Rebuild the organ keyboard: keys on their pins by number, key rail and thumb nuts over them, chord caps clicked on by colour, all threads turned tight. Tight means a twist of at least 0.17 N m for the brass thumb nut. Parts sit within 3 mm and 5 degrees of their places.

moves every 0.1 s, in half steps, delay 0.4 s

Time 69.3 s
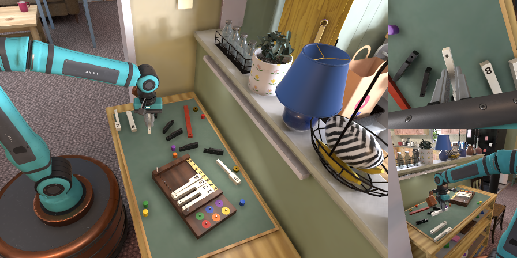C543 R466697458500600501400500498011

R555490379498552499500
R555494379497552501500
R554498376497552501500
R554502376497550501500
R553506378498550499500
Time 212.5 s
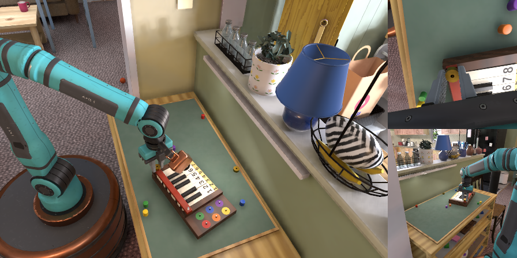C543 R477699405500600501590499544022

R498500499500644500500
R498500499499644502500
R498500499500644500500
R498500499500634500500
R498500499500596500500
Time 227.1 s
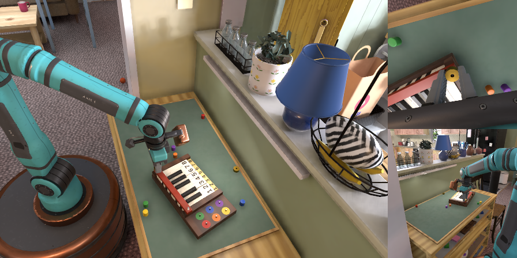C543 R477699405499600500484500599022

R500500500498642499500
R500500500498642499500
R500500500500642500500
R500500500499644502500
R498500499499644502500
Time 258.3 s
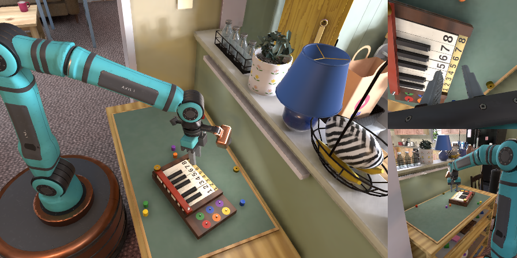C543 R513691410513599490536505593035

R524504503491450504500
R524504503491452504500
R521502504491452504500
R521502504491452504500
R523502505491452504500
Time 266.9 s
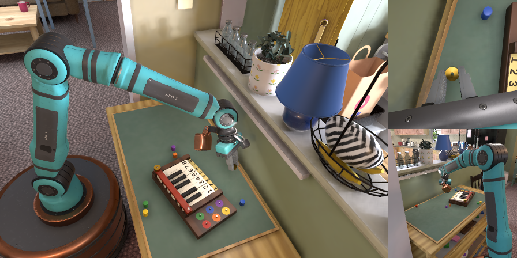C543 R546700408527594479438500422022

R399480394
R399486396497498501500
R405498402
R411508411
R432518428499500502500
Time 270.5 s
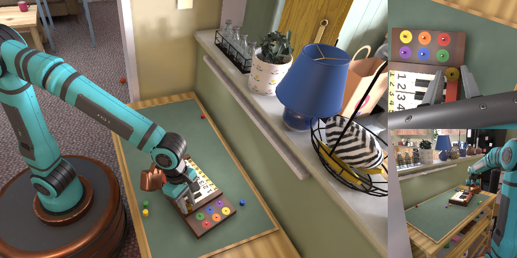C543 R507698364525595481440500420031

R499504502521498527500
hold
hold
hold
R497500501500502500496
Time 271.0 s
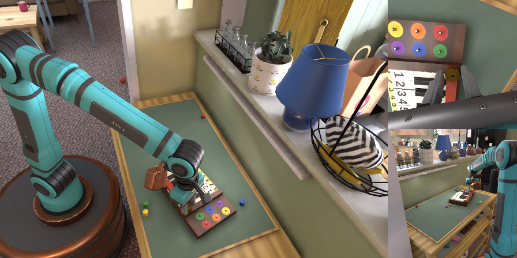C543 R506699365503600498440500420031

hold
R499500502500500500496
R499500502
R499500502500500500496
hold
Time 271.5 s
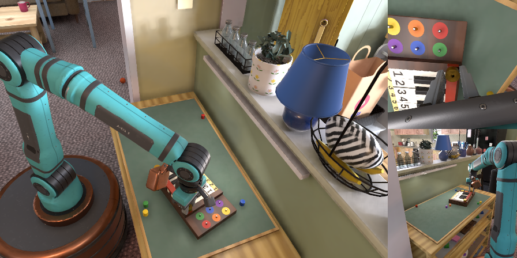C543 R506699365500600500440500420027

R499500502500500500496
hold
R499500502500524500500
R499500502500566500500
R499500502500608500500
R499500502500632500500
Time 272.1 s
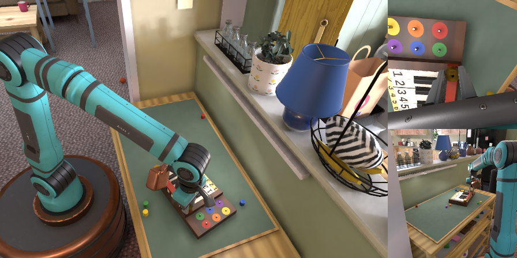C543 R506699365500600500441500420022

R499500502500640500500
R499500502500642500500
R497500501500642500500
R497500501500642500500
R497500501500642500500
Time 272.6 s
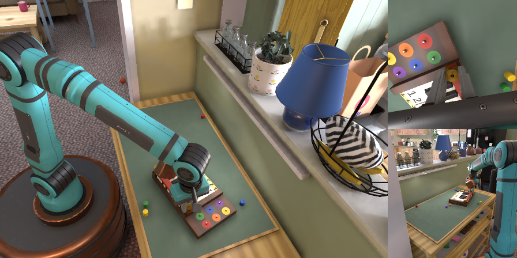C543 R506699365500600500403500477022

R497500501500642500500
R497500501500642500500
R497500501500644500500
R497500501500644500500
R497500501500644500500
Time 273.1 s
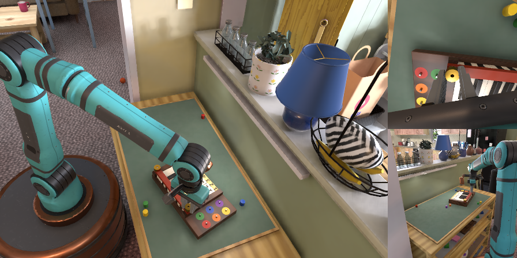C543 R506699365500600500430500572022

R497500501500642500500
R497500501500642500500
R497500501500642500500
R499500502500644500500
R499500502500644500500
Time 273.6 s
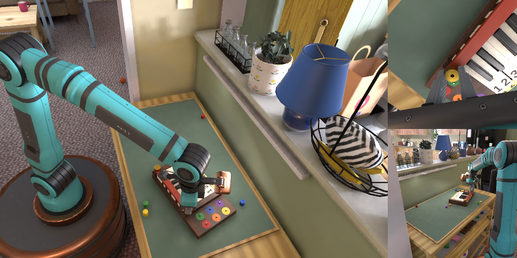C543 R506699365500600500527500596022

R498500503500644500500
R499500502500642500500
R499500502500642500500
R499500502500642500500
R499500502500642500500
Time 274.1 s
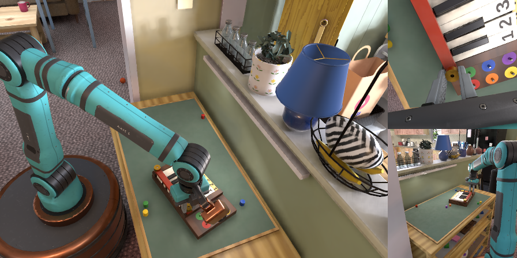C543 R506699365500600500597500526022

R499500502500642500500
R499500502500644500500
R499500502500644500500
R499500502500644500500
R499500502500622500500
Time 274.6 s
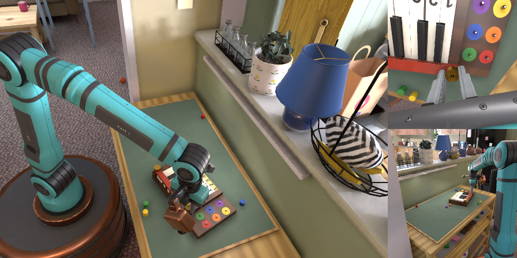C543 R506699365500600500571500430022

R499500502500578500500
hold
hold
hold
hold
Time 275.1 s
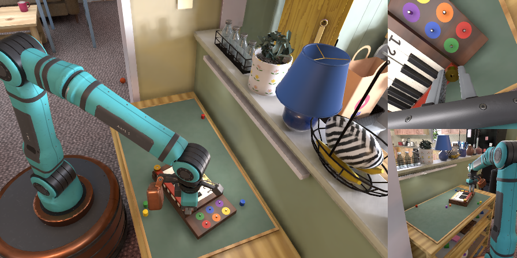C543 R506699365500600500486500401022

R499500502500500500510
R499500502500500500508
hold
hold
R497500501500480500500
R497500501500436500500
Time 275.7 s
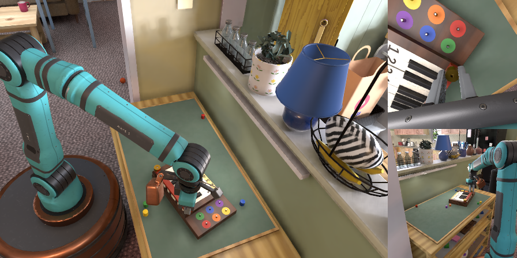C543 R506699365500600500483500402030

R497500501500392500500
R500500500500366500500
R500500500500358500500
R499500502501356498500
R499502502501356498500
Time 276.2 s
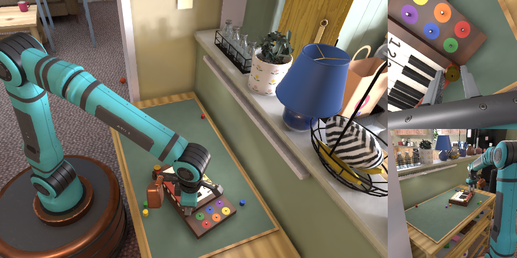C543 R506699365500600500511500401030

R497502501501356498500
R497502501498358499500
R497500501498358499500
R499500502498358499500
R499500502500356500500
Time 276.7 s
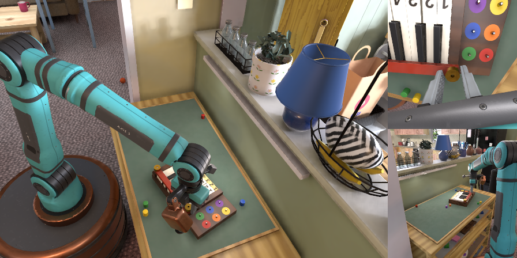C543 R506699365500600501591501459030

R499500502500356500500
R497500501501356498500
R497500501501356498500
R498500499501356498500
R500502500500358500500
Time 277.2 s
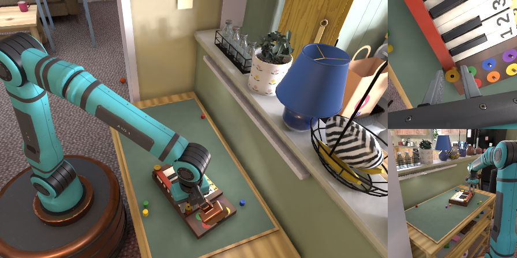C543 R506699365499600500582501558030

R500502500500358500500
R499502502500358500500
R497500501500356500500
R497500501500356500500
R497500501500356500500
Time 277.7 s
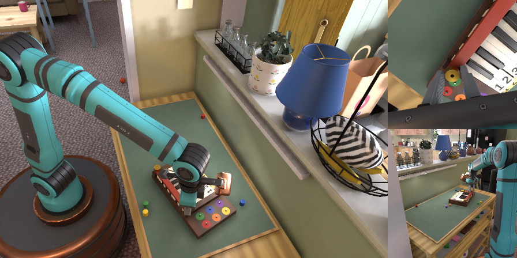C543 R506699365500600500491500600030

R500500500500356500500
R500500500500358500500
R500502500499358502500
R499502502499358502500
R499502502499356502500
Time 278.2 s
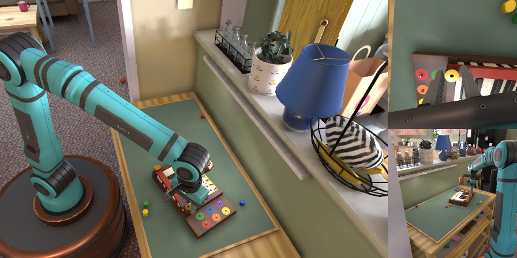C543 R506699365500600500409501542030

R499500502500356500500
R497500501500378500500
R497500501500422500500
hold
hold
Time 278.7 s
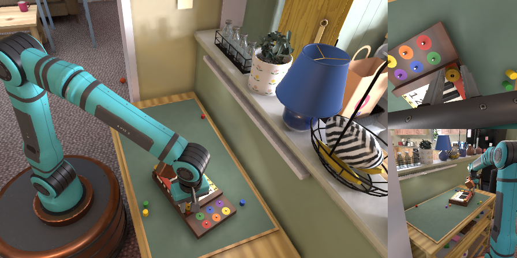C543 R506699365500600500418500443030

R499500502500498500496
hold
R499500502500500500496
hold
R500502500500500500496
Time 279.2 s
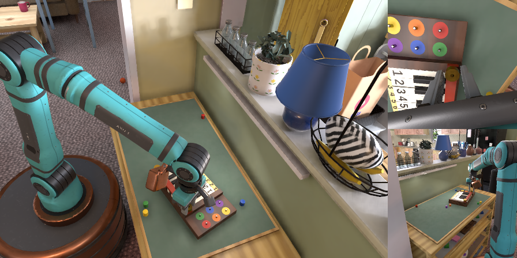C543 R506699365500600500442500419026

R500502500500500500500
R500502500500522500500
R500502500500566500500
R499502502500608500500
R499502502500634500500
R499502502500642500500
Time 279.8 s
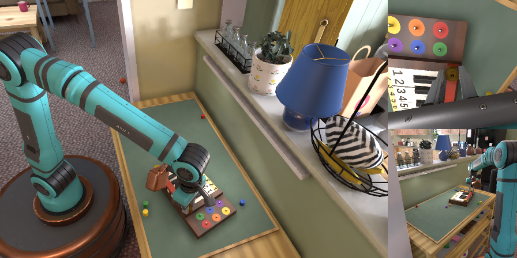C543 R506699365500600500441500420024

R497502501500644500500
R497502501500644500500
R497500501500644500500
R497500501500642500500
R497500501500642500500
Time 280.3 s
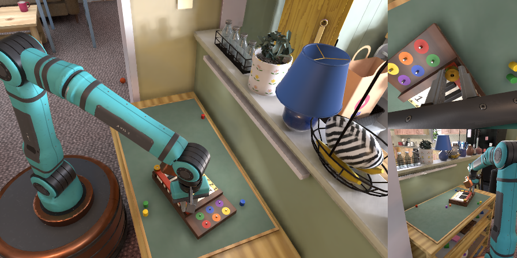C543 R506699365500600500400500495024

R497500501500642500500
R497500501500644500500
R497500501500644500500
R497500501500644500500
R497500501500644500500
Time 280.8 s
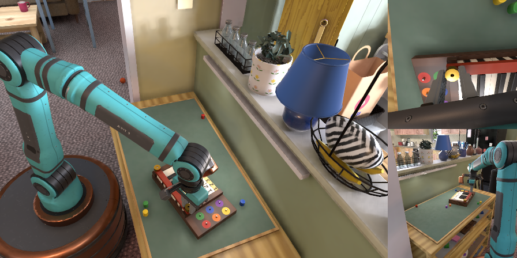C543 R506699365500600500445500584024

R497500501500644500500
R496500502500642500500
R496500502500642500500
R496500502500642500500
R496500502500644500500
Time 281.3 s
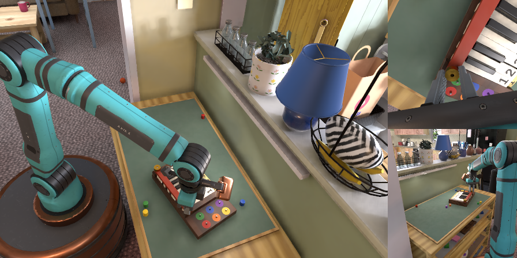C543 R506699365500600500545500589024

R498500503500644500500
R498500503500644500500
R498500503500644500500
R499500502500644500500
R499500502500642500500
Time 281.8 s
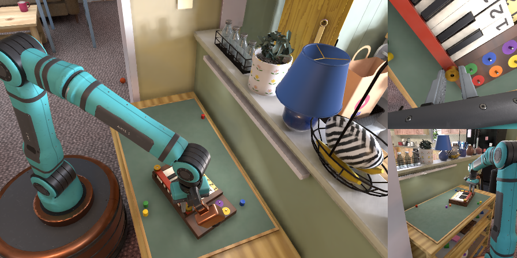C543 R506699364500600500600500506024

R499500502500642500500
R499500502500642500500
R499500502500644500500
R499500502500622500500
R499500502500580500500
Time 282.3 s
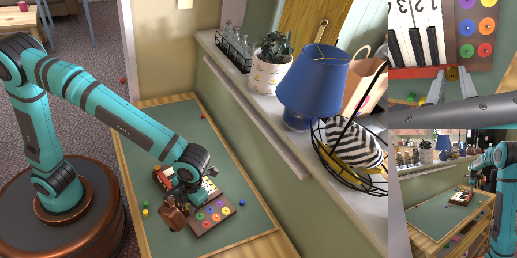C543 R506699365500600500556500417024

hold
hold
hold
hold
R499500502500500500510
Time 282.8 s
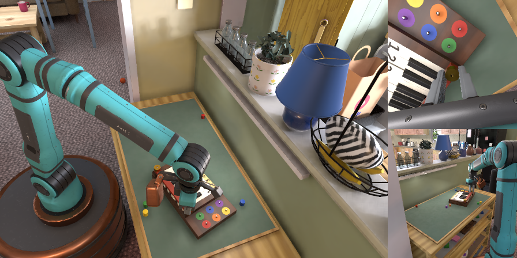C543 R506699365500600500483500401024

R499500502500500500507
hold
hold
R500500500500478500500
R500500500500436500500
R497500501500392500500
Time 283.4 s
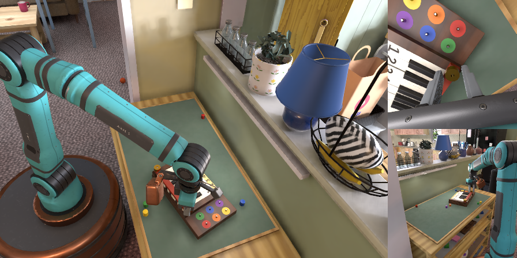C543 R506699365500600500482500402031

R497500501500366500500
R497500501498358499500
R499500502499356497500
R499502502501356498500
R499502502500356500500
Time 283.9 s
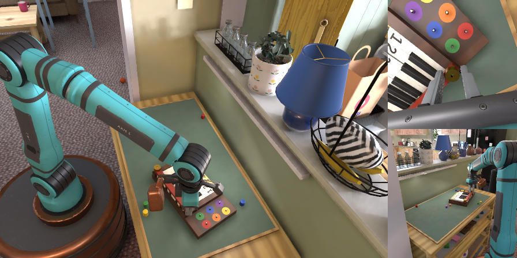C543 R506699365500600500521500402031

R497502501500356500500
R497500501498356499500
R497500501500358500500
R499500502500358500500
R500502500500358500500
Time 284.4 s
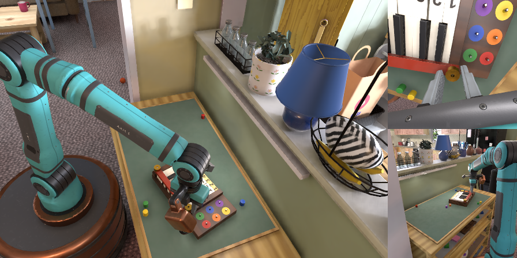C543 R506699365500600500595500469031

R499500502501356498500
R497500501501356498500
R497500501501356498500
R498500499500358500500
R500500500500358500500
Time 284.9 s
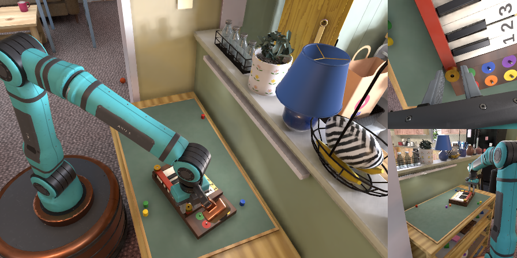C543 R506699365499600500575501566031

R500500500500356500500
R499502502500356500500
R497502501500356500500
R497502501500358500500
R497500501502356501500
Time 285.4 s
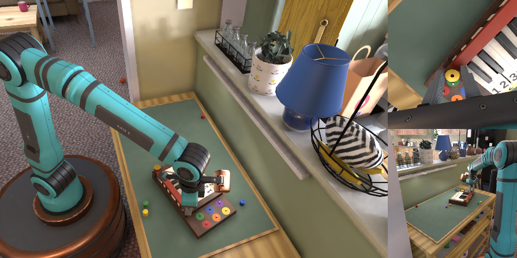C543 R506699365500600500481500598031

R499500502502356501500
R500500500500356500500
R500502500500358500500
R500500500500358500500
R499500502499358502500
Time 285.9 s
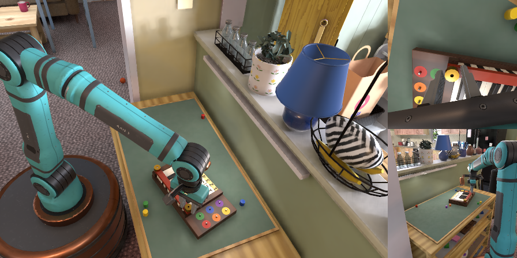C543 R506699365500600500405500533031

R499500502500378500500
R497502501500420500500
hold
hold
R499500502498500499496
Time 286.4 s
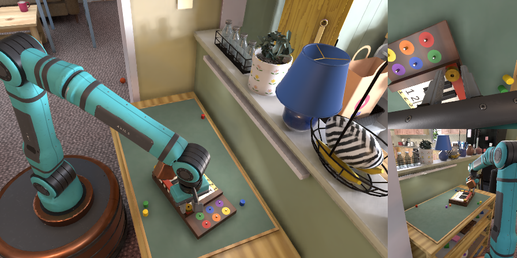C543 R506699365500600500424500435031

hold
R499500502498500499496
R499500502500500500500
R499500502500500500496
hold
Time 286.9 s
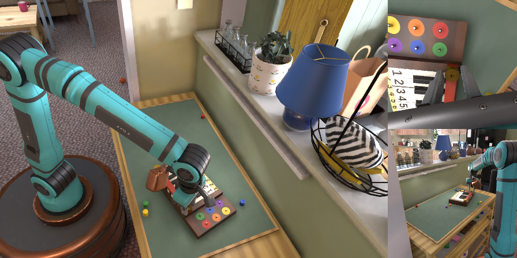C543 R506699365500600500442500418027

R499500502500522500496
R499500502500564500500
R499500502500608500506
R499500502500634500500
R497500501500642500500
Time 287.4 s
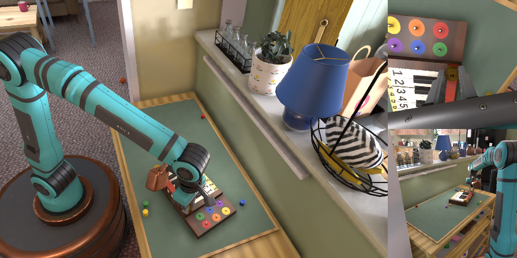C543 R506699365500600500441500419022

R497500501500642500500
R497500501500644500500
R497500501500644500500
R497500501500644500500
R497500501500642500500
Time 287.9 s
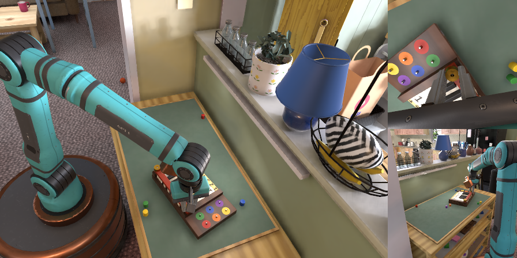C543 R506699365500600500400500495022

R497500501500642500500
R497500501500644500500
R497500501500644500500
R497500501500644500500
R497500501500642500500
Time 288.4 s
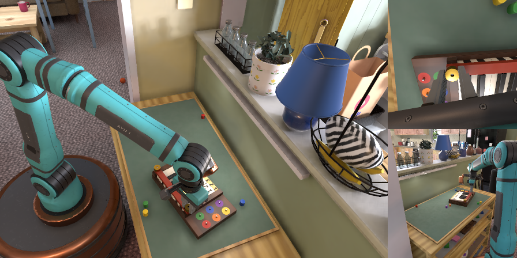C543 R506699365499600500445500584022

R497500501498644499500
R497500501498644499500
R497500501498644499500
R497500501500642500500
R497500501500642500500
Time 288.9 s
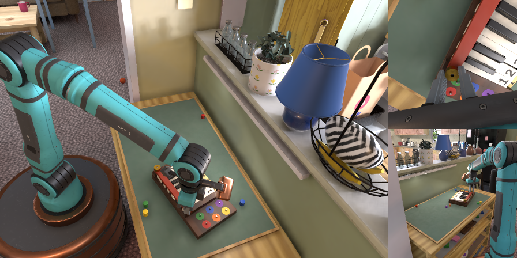C543 R506699365500600500545500589022

R499500502500644500500
R499500502500644500500
R499500502500644500500
R499500502500642500500
R499500502500642500500
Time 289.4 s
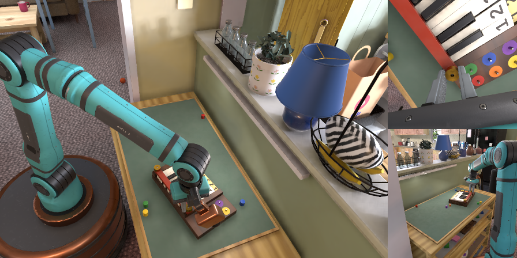C543 R506699365500600500600500506022

R499500502500644500500
R499500502500644500500
R499500502500644500500
R499500502500622500500
R499500502500578500500
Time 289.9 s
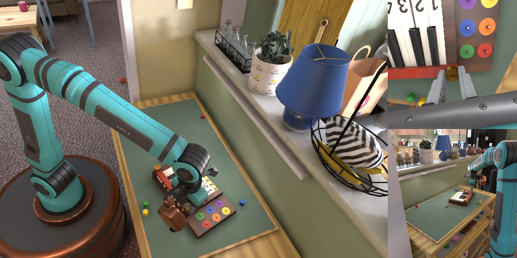C543 R506699365500600500556500417022

hold
hold
R499500502500502500500
hold
hold
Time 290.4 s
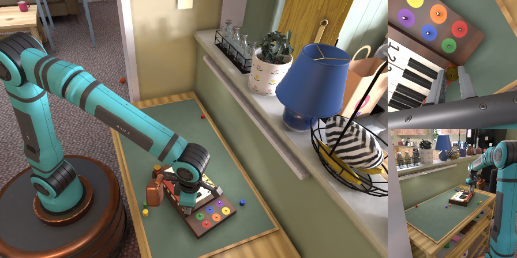C543 R506699365500600500483500401022

hold
R499500502500500500510
R499500502500500500508
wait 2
R498500499500478500500
R498500499500436500500
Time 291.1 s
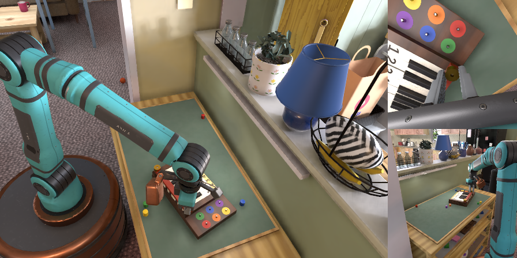C543 R506699365500600500483500402030

R497500501500392500500
R499500502500366500500
R499500502500358500500
R499500502500356500500
R499502502500356500500
R497500501500356500500
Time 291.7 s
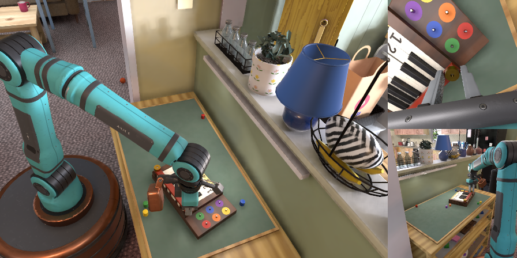C543 R506699365500600500521500402030

R497500501498358499500
R497500501499358497500
R499500502501358498500
R500502500500356500500
R500502500500356500500
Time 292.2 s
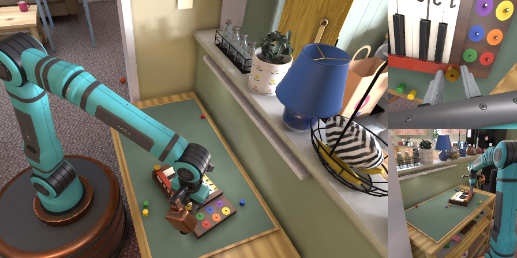C543 R506699365499600500595501469030

R497500501500356500500
R497500501501356498500
R497500501501358498500
R499502502501358498500
R499500502500358500500
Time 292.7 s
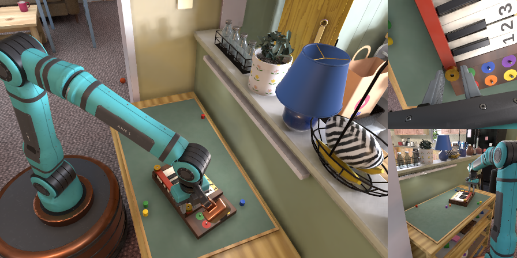C543 R506699365499600500575500566030

R499500502500356500500
R498500499500356500500
R498502499500356500500
R498502499500356500500
R499500502500356500500
